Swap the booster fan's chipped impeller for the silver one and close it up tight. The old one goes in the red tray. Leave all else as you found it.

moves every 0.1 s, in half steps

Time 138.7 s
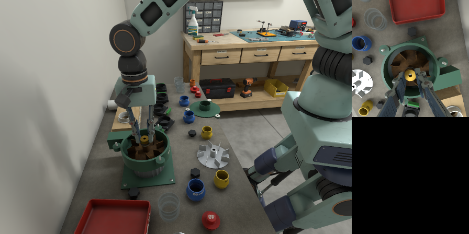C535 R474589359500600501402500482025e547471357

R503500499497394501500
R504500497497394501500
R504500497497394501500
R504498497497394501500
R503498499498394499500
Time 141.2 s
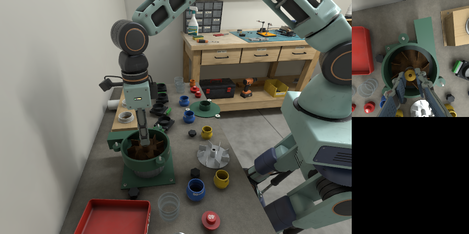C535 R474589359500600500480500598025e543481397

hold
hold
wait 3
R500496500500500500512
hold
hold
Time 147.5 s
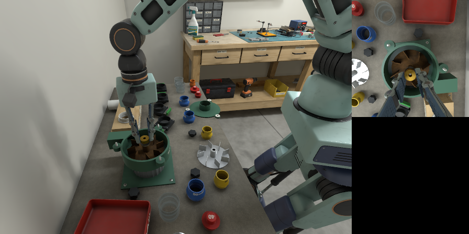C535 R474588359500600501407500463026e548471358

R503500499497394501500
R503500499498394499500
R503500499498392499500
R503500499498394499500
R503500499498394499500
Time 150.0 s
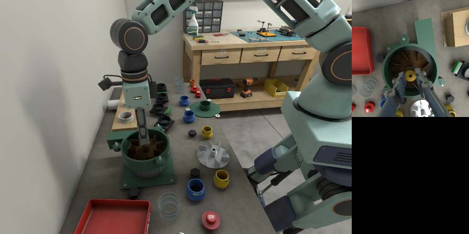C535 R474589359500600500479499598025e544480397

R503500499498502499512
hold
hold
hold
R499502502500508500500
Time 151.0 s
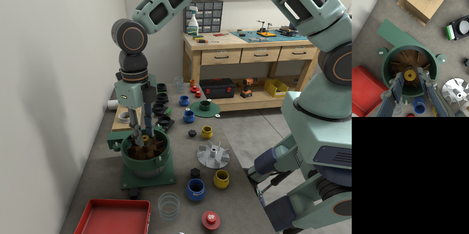C535 R474589359500600500560500580037e544477391

R500500500500606500500
R500500500501608498500
R500498500501606498500
R500500500501606498500
R500500500501608498500
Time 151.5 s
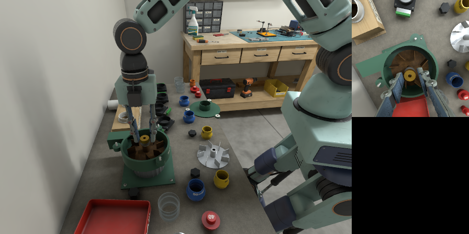C535 R474589359500600500600500492037e546473382

R500500500501606498500
R500500500503606499500
R500498500502606501500
R500500500500606500500
R500500500501608498500
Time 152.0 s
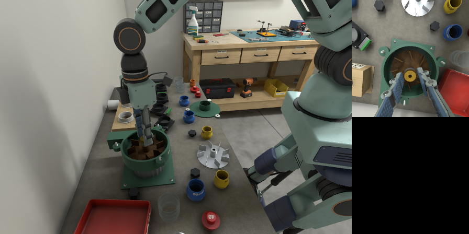C535 R474589359500600500546500411037e547471373

R500500500501606498500
R501500498500606500500
R500500500500606500500
R500500500501606498500
R500500500501606498500
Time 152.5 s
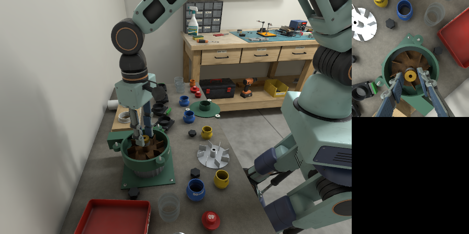C535 R474588359500600500449500414037e547470365

R500500500500606500500
R500500500500608500500
R500500500501608498500
R500500500501606498500
R500500500501606498500
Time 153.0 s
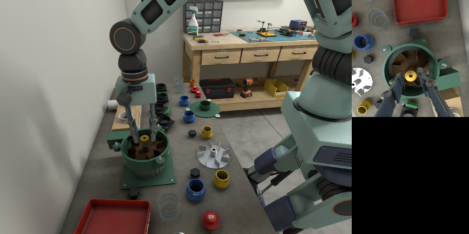C535 R474588359500600500400500499037e548471357

R500500500501606498500
R499500502502606501500
R500500500502606501500
R500500500501606498500
R500500500501606498500
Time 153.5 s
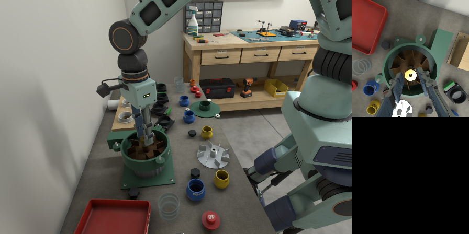C535 R474588359500600500438500578037e548473348

R500500500500606500500
R500500500500600500500
R500500500501560498500
R500500500501520498500
hold
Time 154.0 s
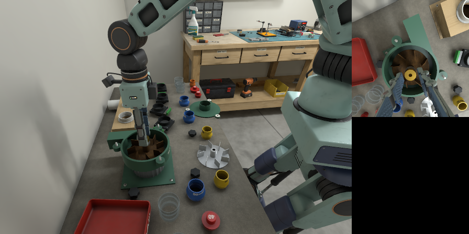C535 R474588359500600500501500600037e549475342

hold
hold
hold
R500502500
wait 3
R500500500500500500463
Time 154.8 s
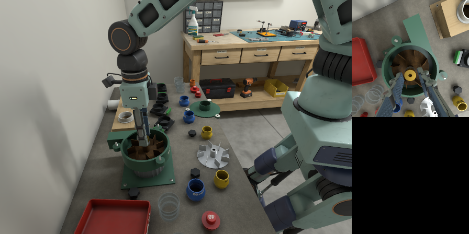C535 R474588359500600500500500600037e548475342

hold
hold
hold
hold
hold
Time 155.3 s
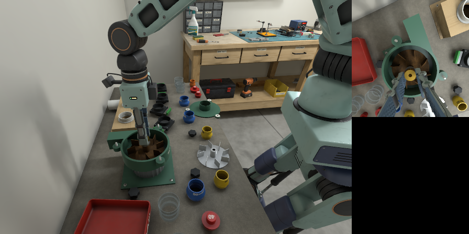C535 R474588359500600500500500600026e548475342

R500500500500476500500
R500500500499434502500
R500500500499404502500
R500500500499394502500
R500500500499392502500
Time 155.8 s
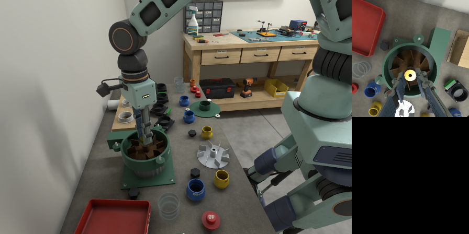C535 R474588359500600500433500575026e548473347

R500500500499392502500
R500500500500394500500
R501500498500392500500
R501500498499392502500
R501500498497394501500
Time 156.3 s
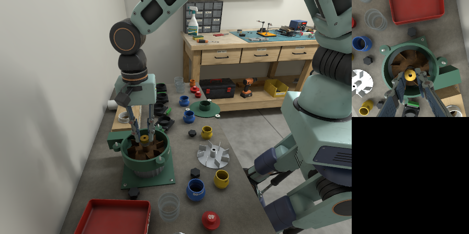C535 R474588359500600500402500483026e548471356

R501500498498394499500
R501500498500392500500
R503500499497394501500
R503500499498394499500
R503500499498392499500
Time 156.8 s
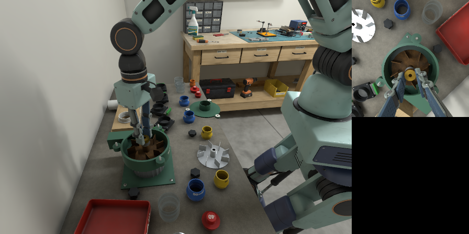C535 R474588359500600501463501407026e547471364

R503500499497392501500
R503500499498392499500e496502540
R503500499498394499500
R502500501498396499500
R502500501498394499500
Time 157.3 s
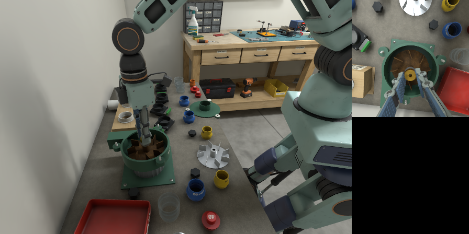C535 R474588359500600501559500420026e546471373

R502500501497394501500
R502500501497394501500
R502500501498394499500
R502500501500394500500
R502500501500394500500
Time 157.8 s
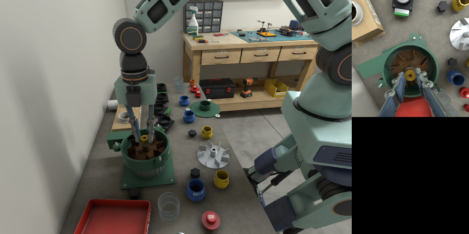C535 R474588359500600500600500508026e546473382

R499498502500394500500
R499498502500394500500
R499496502499394502500
R499496502499394502500
R499494502499394502500
